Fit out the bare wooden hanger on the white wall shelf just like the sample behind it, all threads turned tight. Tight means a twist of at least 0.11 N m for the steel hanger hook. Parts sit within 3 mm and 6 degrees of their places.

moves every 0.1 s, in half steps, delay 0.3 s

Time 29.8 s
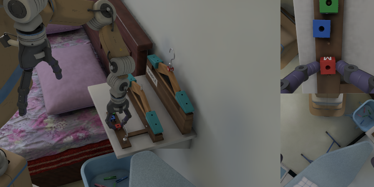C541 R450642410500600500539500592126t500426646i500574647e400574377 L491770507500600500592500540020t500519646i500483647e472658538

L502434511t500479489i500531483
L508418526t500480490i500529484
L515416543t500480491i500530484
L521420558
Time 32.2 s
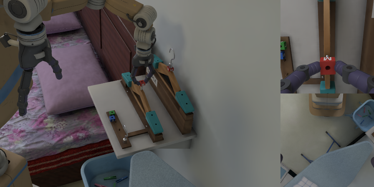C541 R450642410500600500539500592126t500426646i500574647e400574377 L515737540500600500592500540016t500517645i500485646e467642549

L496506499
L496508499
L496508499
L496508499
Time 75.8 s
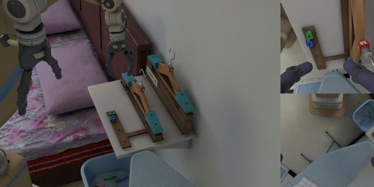C541 R449642410500600500539500592126t500426646i500574647e400574377 L494729543514592463596496527044t500532646i500471646e434642568

L545514492i500494501
L530510479501498498500t500505501
L523508476
L510502482
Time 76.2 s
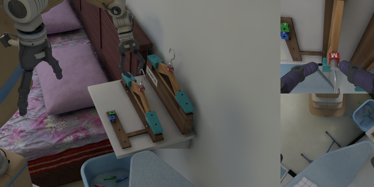C541 R450642410500600500539500592126t500426646i500574647e400574377 L507734549524585453588501547033t500526645i500477645e443641565

hold
hold
hold
hold
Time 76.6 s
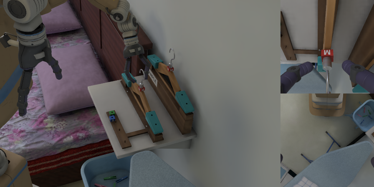C541 R450642410500600500539500592126t500426646i500574647e400574377 L512736545525585453588500548042t500530646i500471646e450640562

hold
hold
L496492499
hold
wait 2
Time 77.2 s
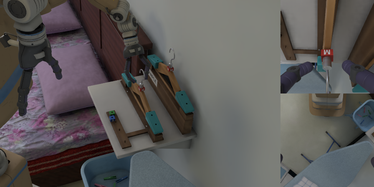C541 R450642410500600500539500592126t500426646i500574647e400574377 L512736545525585453588500548042t500530646i500471646e449640562

L498506493t500495500i500505500
L500518487
L503522484t500495500
L504522482t500494499i500509498
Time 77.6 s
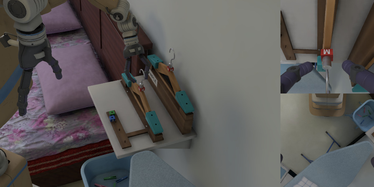C541 R449642410500600500539500592126t500426646i500574647e400574377 L512736545525585453588500548042t500530646i500471646e449640562

L501520484t500499500i500501500
L500518487501498498500
L499508491e506512494
L497498495e503508499
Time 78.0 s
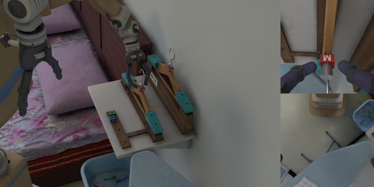C541 R450642410500600500539500592126t500426646i500574647e400574377 L514742542525585453588500548028t500523646i500479646e455640559

Le503504499
hold
hold
Lt500495500i500504500
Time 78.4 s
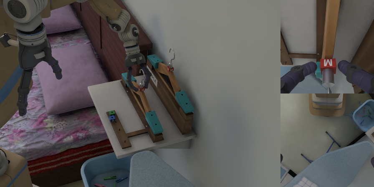C541 R449642410500600500539500592126t500426646i500574647e400574377 L514744541526585454588500548030t500524646i500477646e456642558

hold
Lt500495500i500504500
Lt500495500i500504500
Lt500495500i500504500
Lt500498500i500504500
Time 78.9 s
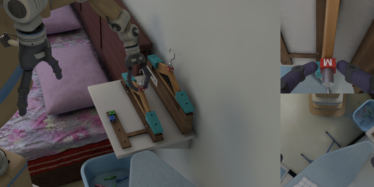C541 R450642410500600500539500592126t500426646i500574647e400574377 L514744541526585454588500548025t500521646i500479646e456642558

Lt500496498i500506498
Lt500488495i500518493
Lt500480491i500528486
Lt500479490i500530485
Lt500479490i500530485
